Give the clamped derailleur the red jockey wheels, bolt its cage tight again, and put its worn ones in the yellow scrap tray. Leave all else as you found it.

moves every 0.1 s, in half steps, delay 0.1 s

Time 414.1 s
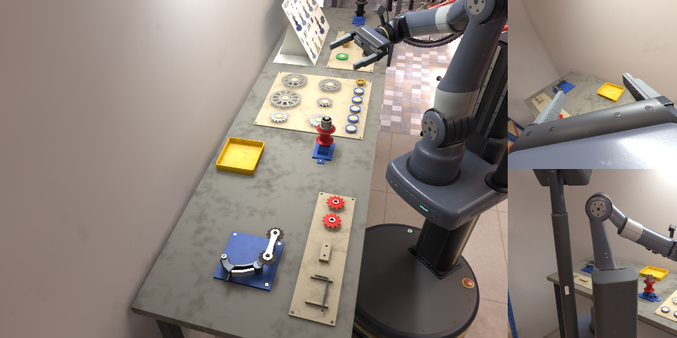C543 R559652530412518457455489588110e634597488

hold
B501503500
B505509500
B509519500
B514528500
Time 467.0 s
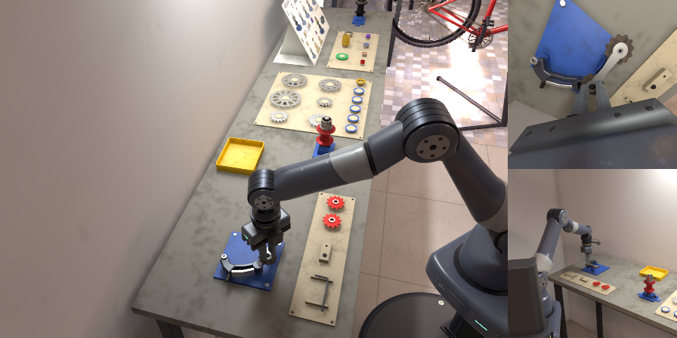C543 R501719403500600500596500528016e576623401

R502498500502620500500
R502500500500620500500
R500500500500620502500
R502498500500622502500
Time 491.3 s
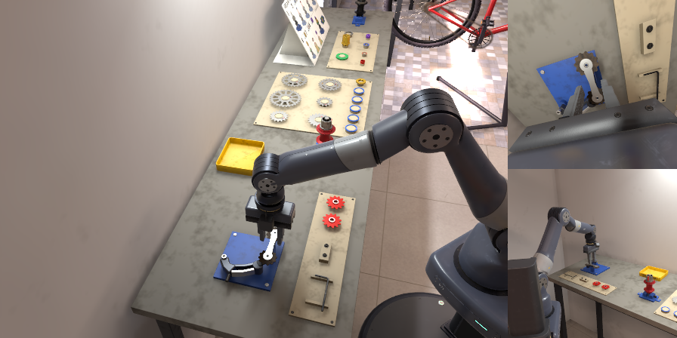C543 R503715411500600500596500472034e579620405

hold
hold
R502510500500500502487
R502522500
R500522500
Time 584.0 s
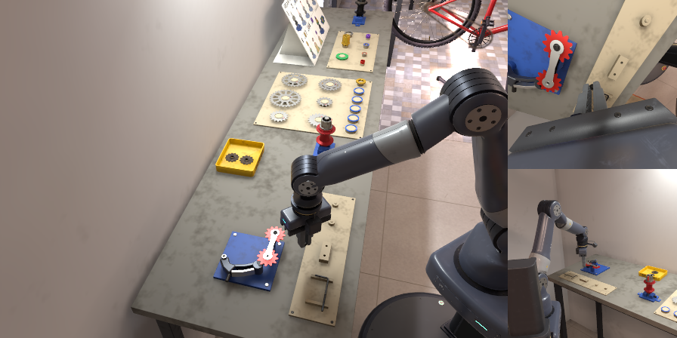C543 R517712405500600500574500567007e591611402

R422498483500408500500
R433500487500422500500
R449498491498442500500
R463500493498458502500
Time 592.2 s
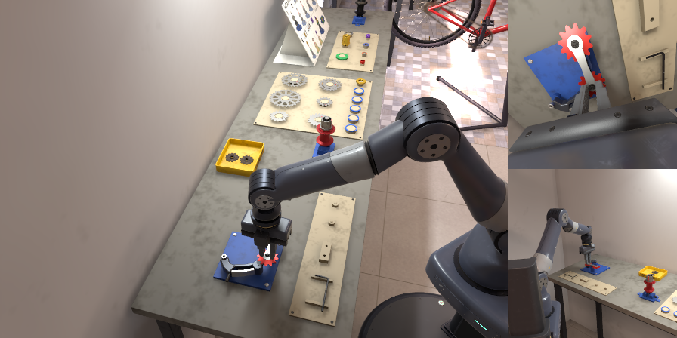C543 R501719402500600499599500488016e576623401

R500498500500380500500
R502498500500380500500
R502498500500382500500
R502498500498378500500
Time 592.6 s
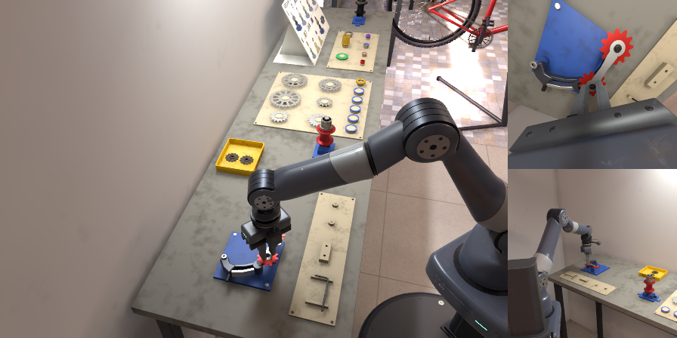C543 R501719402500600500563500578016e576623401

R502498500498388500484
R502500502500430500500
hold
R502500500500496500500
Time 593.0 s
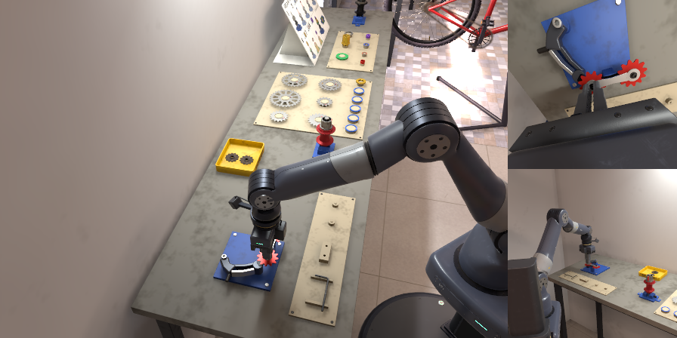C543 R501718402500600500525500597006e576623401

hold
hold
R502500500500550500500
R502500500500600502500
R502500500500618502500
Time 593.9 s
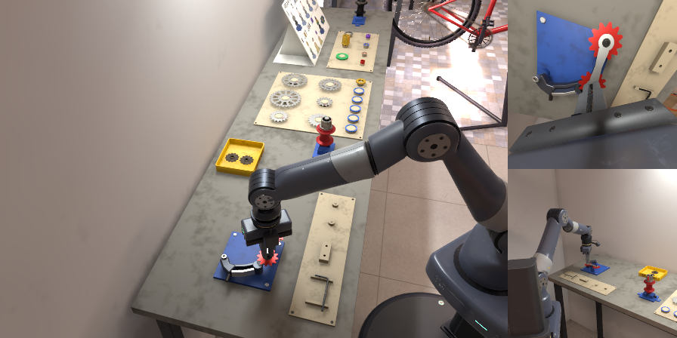C543 R501718402500600500600500506006e576622401

R502500500502620500500
R502500500500620500500
R502500500500620500500
R502500500500620500500
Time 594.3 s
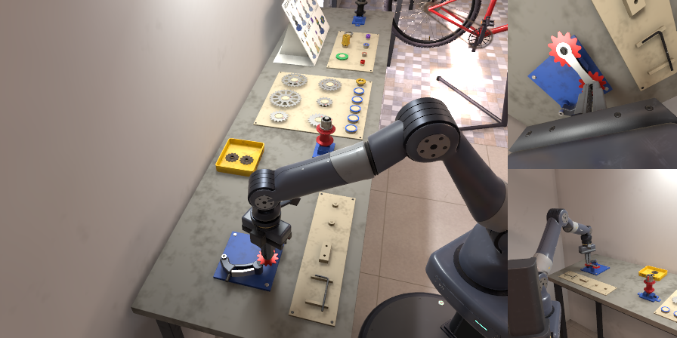C543 R501718402500600500558500419006e576623401

R502500500500620502500
R502500500500620502500
R502500500500620500500
R502500500500620500500
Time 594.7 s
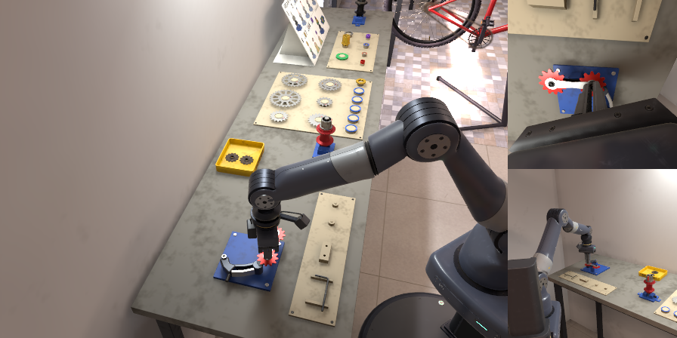C543 R501719402500600500474500404006e576623401

R502500500500620500500
R502500500502622500500
R502500500502620500500
R502500500500620502500
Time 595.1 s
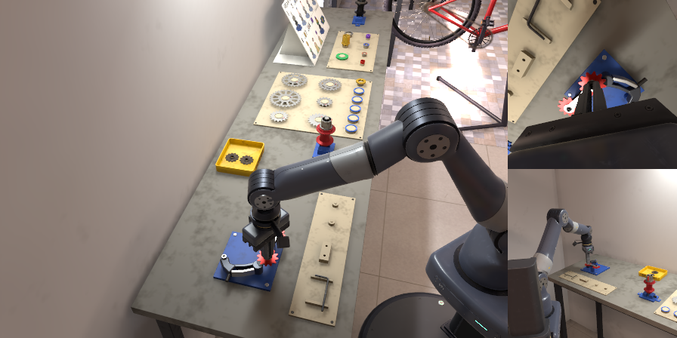C543 R501719402500600500413500451006e576623401

R502500500500618502500
R502500500500620500500
R502500500500620500500
R502500500502620500500
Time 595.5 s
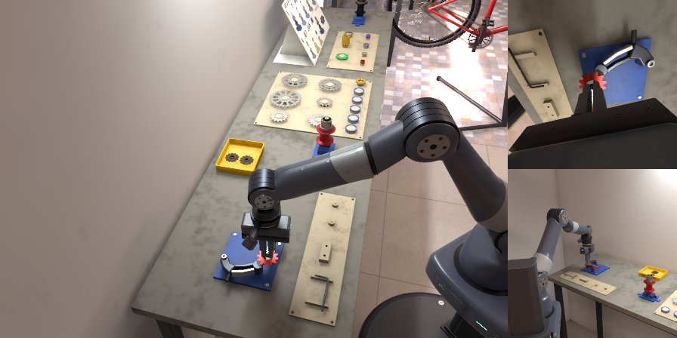C543 R501719402500600499412500547006e576623401

R502500500502622500500
R502500500502620502500
R502500500500614502510
R502500500500572500500
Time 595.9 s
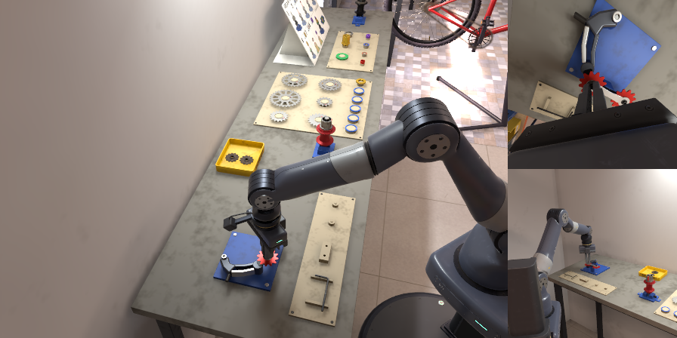C543 R501719402500600500469500595009e576623401

hold
R500498500500504500500
R500498500500492500500
R502498500500450500500
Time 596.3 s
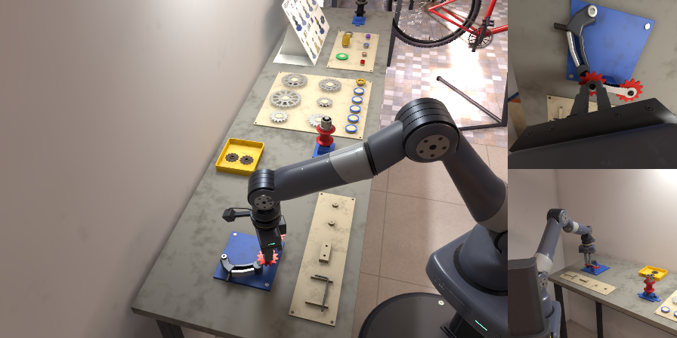C543 R501719402500600500477500597016e576623401

R502498500500406500500
R502498500500384500500
R502498500500380500500
R502498500498380500500
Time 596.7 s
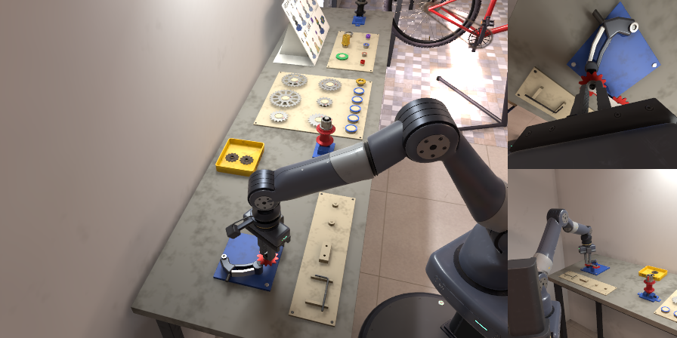C543 R501719402500600500410500543016e576623401

R502498500498380500500
R502500502500380500500
R502500500500380500500
R502498500500380498500
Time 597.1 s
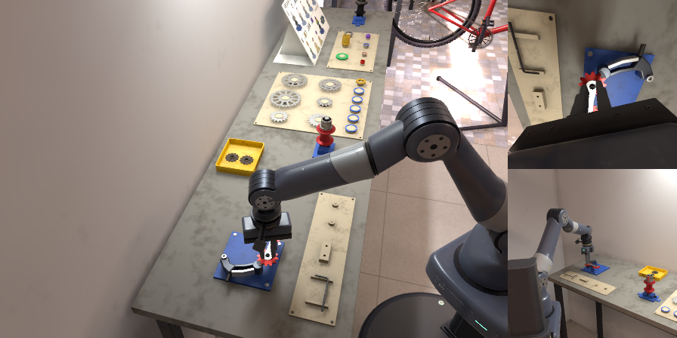C543 R501719402500600500406500467016e576623401

R502498500500380498500
R500498500498380500500
R500500500498380500500
R502498500500380500500
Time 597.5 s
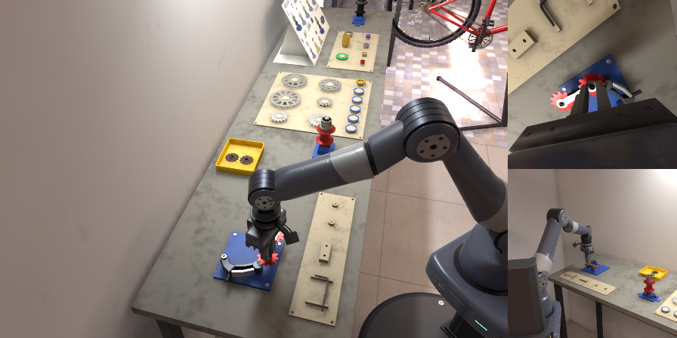C543 R501719402500600500467500406016e576623401

R502498500500380500500
R502498500500380498500
R502500502500380498500
R502500500500378500500
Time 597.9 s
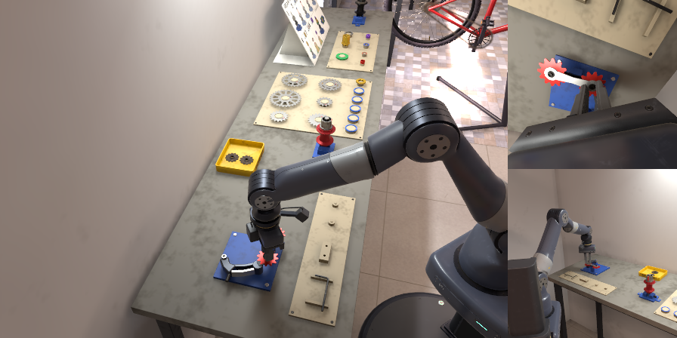C543 R501719402500600500562500421016e576623401

R502498500498380500500
R502498500498380500500
R502498500500380500500
R502498500500380500500
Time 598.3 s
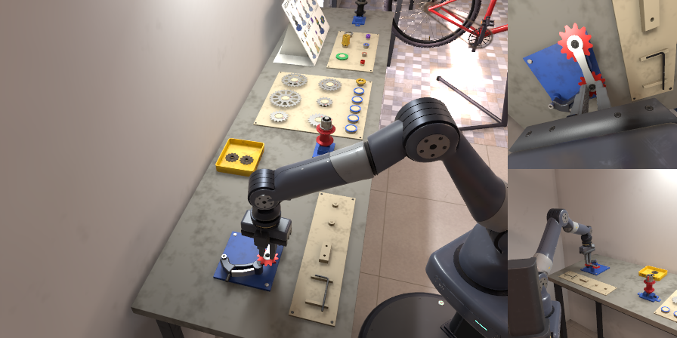C543 R501719402500600500600500499016e576623401

R502498500500380500500
R502500500500380500500
R502500500500380500500
R502498500500380500500
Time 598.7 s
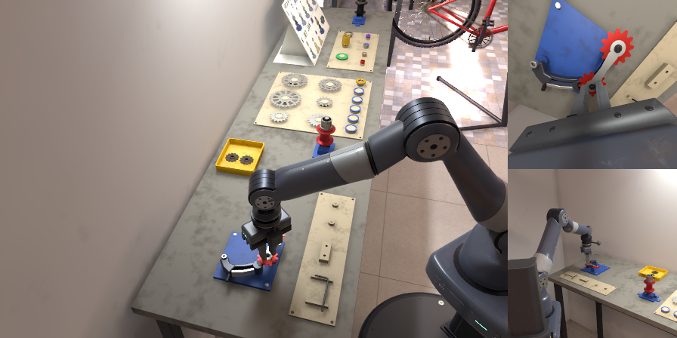C543 R501719402500600500572500570016e576623401

R502498500500386500484
R502498500500430500500
hold
hold
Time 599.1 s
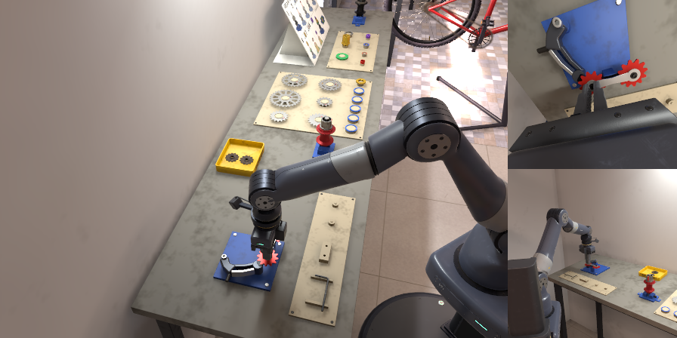C543 R501719402500600500525500597007e576622401

R500498500500500500500
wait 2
R500498500500550500500
R500498500500600500500
R500498500500620502500
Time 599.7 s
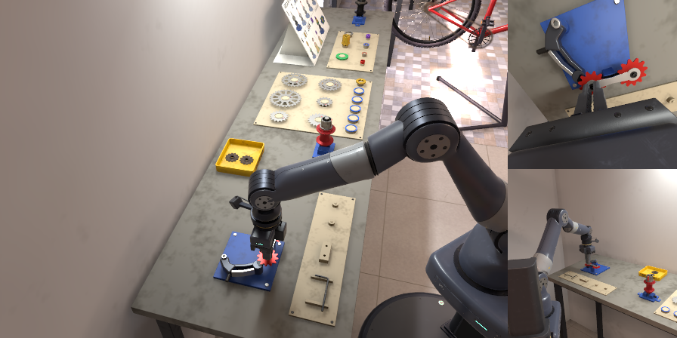C543 R501719402500600500548500587007e576623401

R502498500502618502500
R502498502502618500500
R502498502500620500500
R502498502500622502500
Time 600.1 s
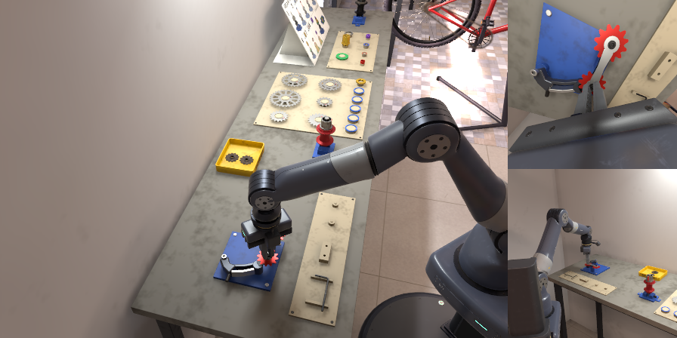C543 R501719402500600500598500518007e576623401

R502498500502622502500
R502498500500620500500
R502498500500620500500
R502498500500620500500
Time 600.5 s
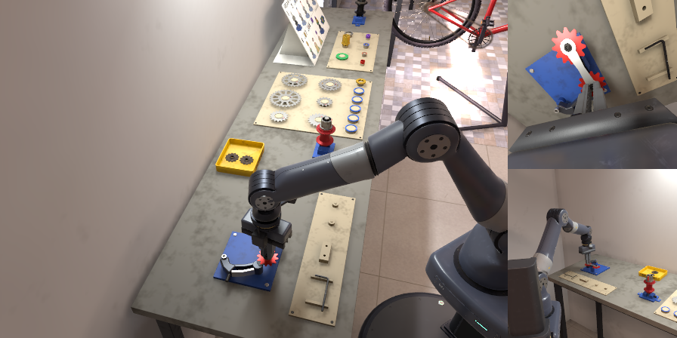C543 R501719402500600500575500434007e576623401

R502498500500620500500
R502498500500622500500
R502498500502620500500
R502500500502622502500
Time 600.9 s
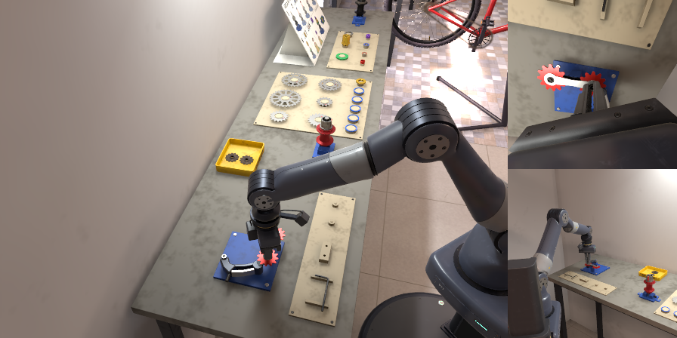C543 R501719402500600500485500401007e576623401

R502500500500620502500
R502500500500620502500
R502500500500620500500
R502500500500622500500
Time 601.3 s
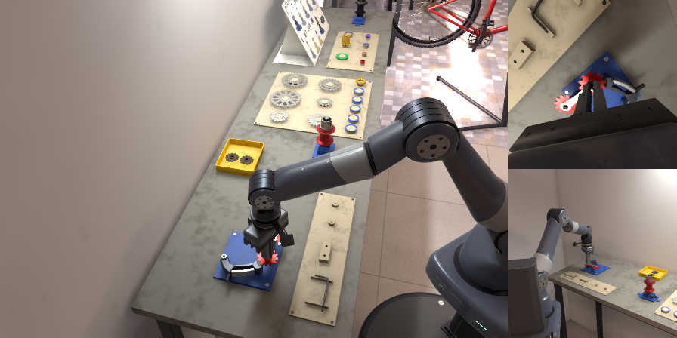C543 R501719403500600500413500450007e576623401

R502500500500620500500
R502500500502620500500
R502498500502622502500
R502500500500622502500
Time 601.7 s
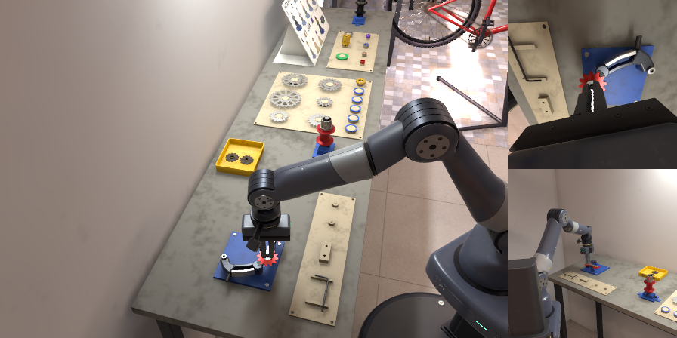C543 R501719403500600500404500526007e576623401

R502500500500618502500
R502498500500620500500
R502498500500612500510
R502498500500572500509
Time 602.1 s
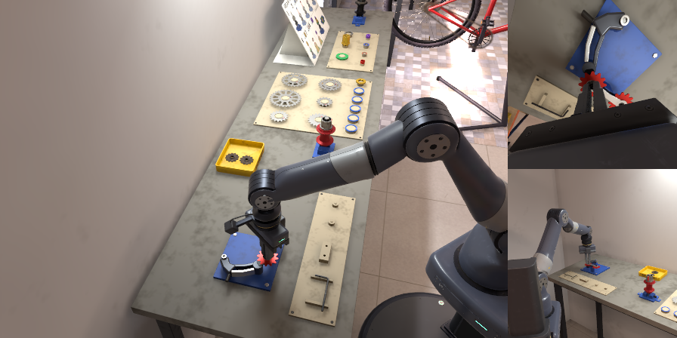C543 R501719402500600500459500591007e576623401

hold
R500500500502504500500
R500500500502492500500
R502498500500450500500
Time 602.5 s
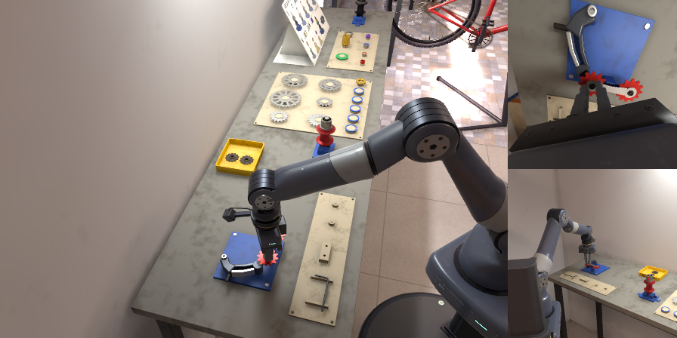C543 R501719402500600500478500597016e576623401

R502498500498404500500
R502498500498384500500
R502498500500382500500
R502498500500380500500
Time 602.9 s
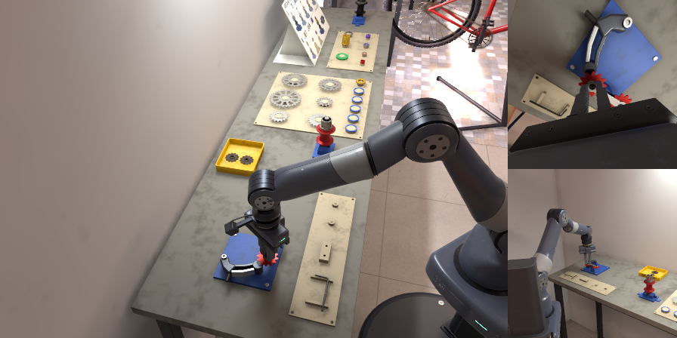C543 R501719402500600500422500562016e576623401

R502498500500378500500
R502500500500380498500
R502500500500380498500
R502500500498380500500
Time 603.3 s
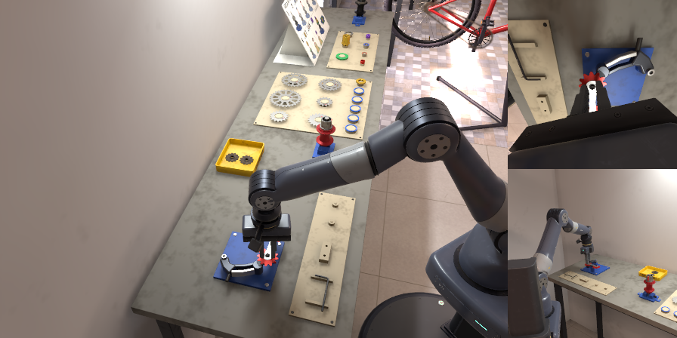C543 R501719402500600500406500467016e576623400

R502498500498380500500
R502498502500378500500
R500498500500380500500
R502498500500378498500
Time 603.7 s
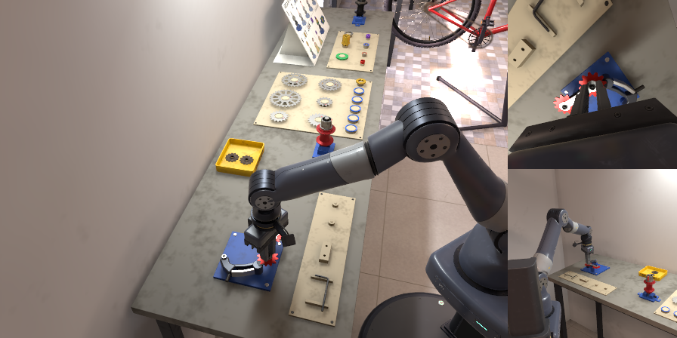C543 R501719402499600500457500410016e576623401

R502498500500380498500
R502498500500380500500
R502498500498380500500
R502498500500380498500
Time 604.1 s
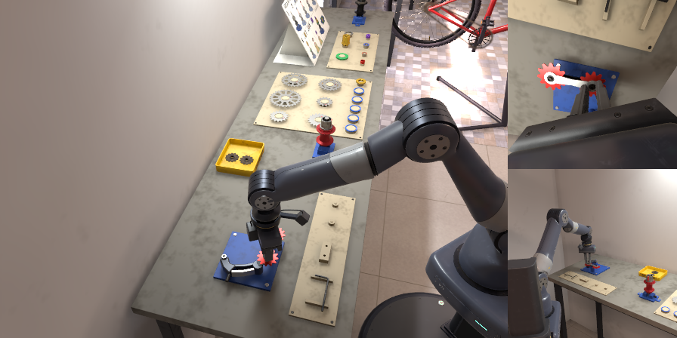C543 R501719402500600500543500410016e576623401

R502500500500378500500
R502500500500380500500
R502498502500380500500
R500498500500378498500
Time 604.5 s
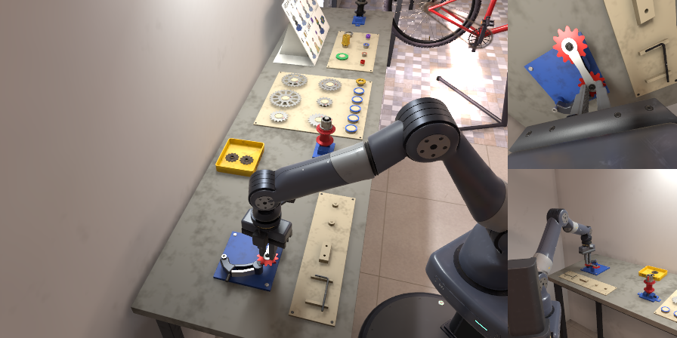C543 R501719402500600500599500489016e576623401

R502498500500382498500
R502500500498380500500
R502498500498380500500
R502498500500380500500
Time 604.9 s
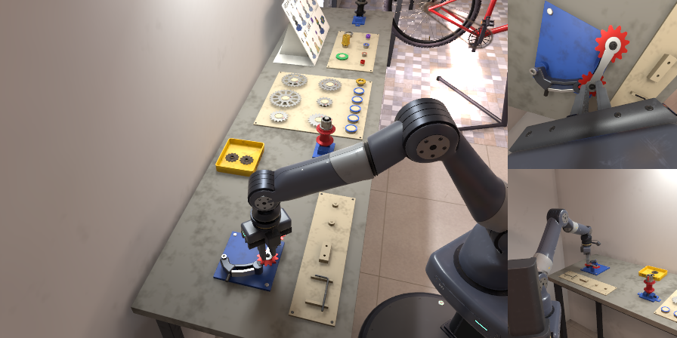C543 R501719402500600500579500562016e576623401

R502498500500388500484
R502498500500428500500
R500498500500474500500
hold
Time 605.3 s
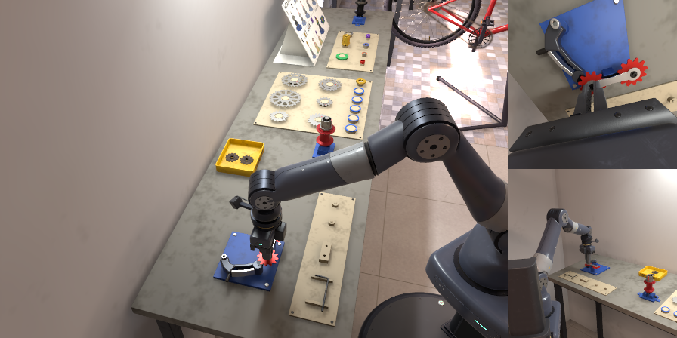C543 R501719402500600500525500597008e576623401

hold
hold
R502500500500550502500
R502500500500600502500
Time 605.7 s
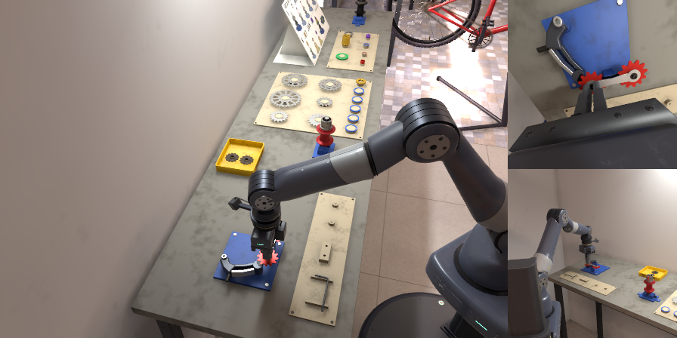C543 R501719402499600500549500587007e576623401

R502500500500618500500
R502500500500618500500
R502500500500620500500
R502500500500620500500
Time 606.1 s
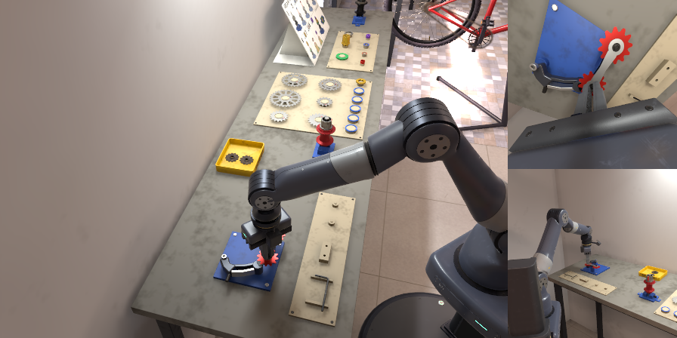C543 R501719402500600500598500518007e576623401

R502500500500622500500
R502500500500622500500
R502500500502622500500
R502500500502622500500
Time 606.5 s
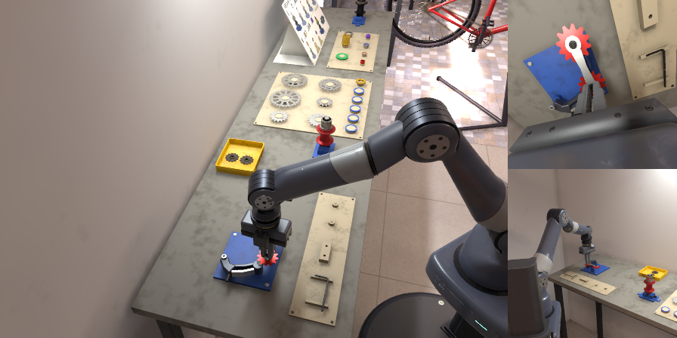C543 R501719402500600500582500443007e576623401

R502500500500620502500
R502500500500618502500
R502500500500620500500
R502500500500620500500
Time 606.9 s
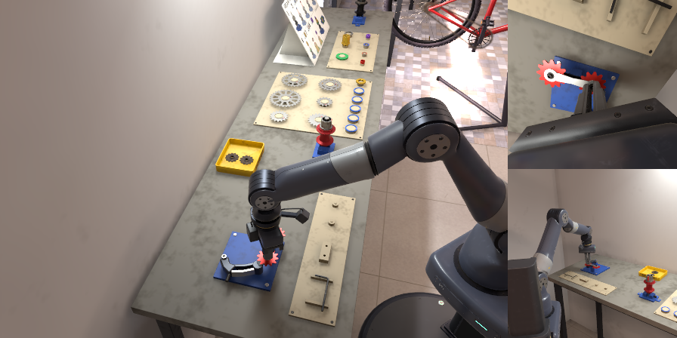C543 R501719402500600500507500400007e576623401

R502500500500620500500
R502500500500622500500
R502500500500622500500
R502500500502620500500
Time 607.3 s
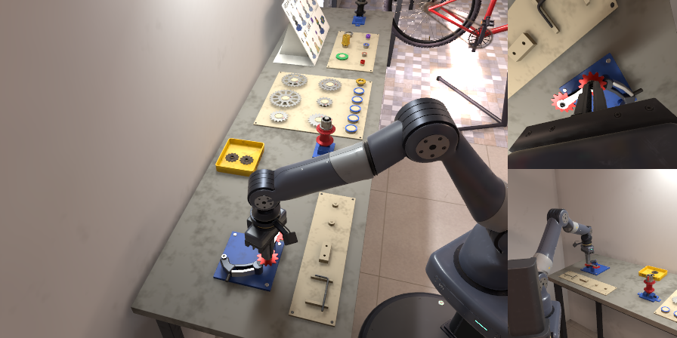C543 R501719402500600500427500432007e576623401

R502500500502620502500
R502500500502620502500
R502500500500622502500
R502500500500620500500
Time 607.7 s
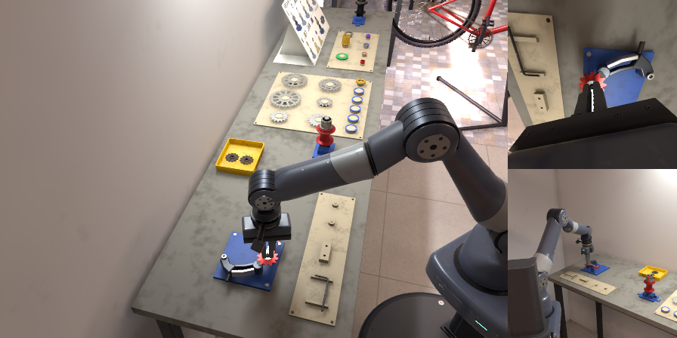C543 R501719403500600500403500526007e576623401

R502500500500622500500
R502500500500620502500
R502500500502622502500
R502500500502612500510
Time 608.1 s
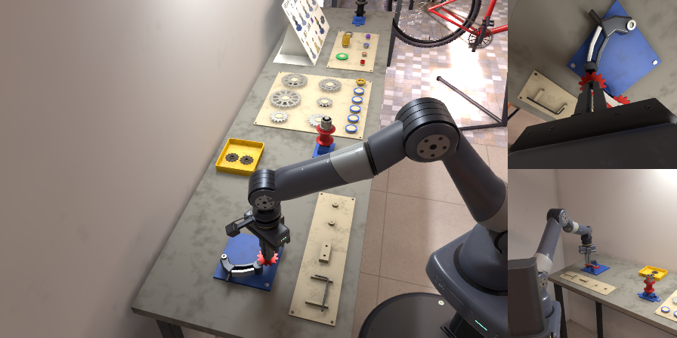C543 R501719402500600500460500592007e576623401

R502500500500570500509
hold
R500498500
R500496500500492500500
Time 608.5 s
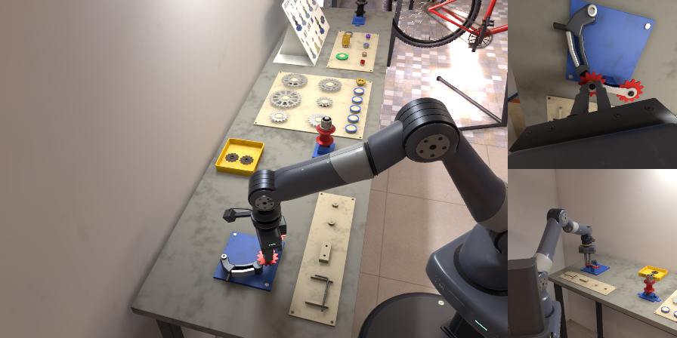C543 R501719402500600500479500598016e576623401

R502498500500450500500
R502498500500406500500
R502498500500386500500
R502498500500380500500
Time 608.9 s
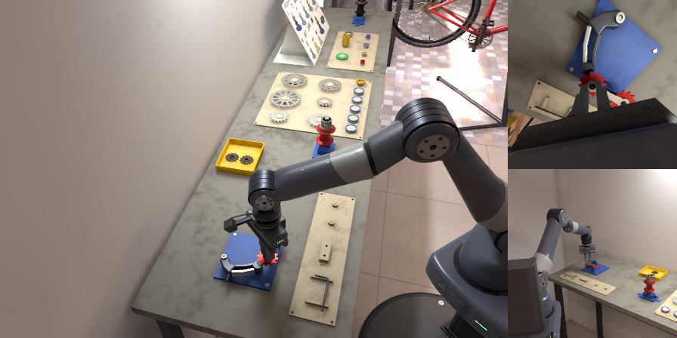C543 R501719402500600500430500571016e576623401

R502500500500378500500
R502500500498380498500
R502498500498380498500
R500498502500378500500
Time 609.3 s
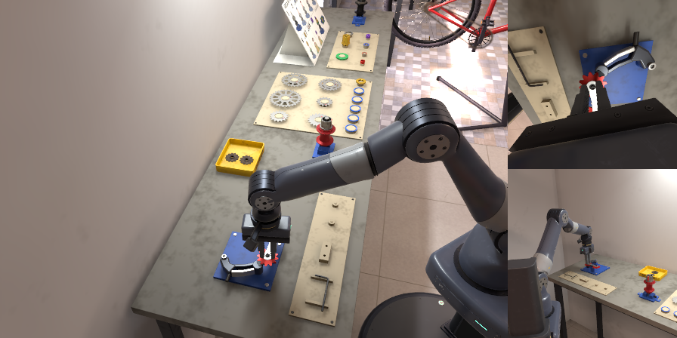C543 R501719402500600500401500489016e576623401

R500498500500378500500
R502498500500380500500
R502498500498380500500
R502498500498378498500
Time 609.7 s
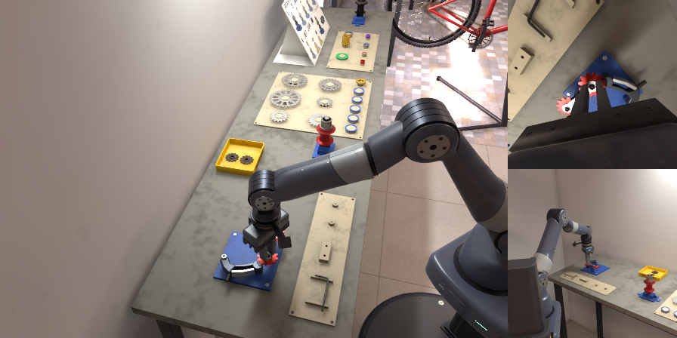C543 R501719402500600500447500415016e576623401

R502500500500380498500
R502500500500382500500
R502498500500380500500
R502498500500380500500
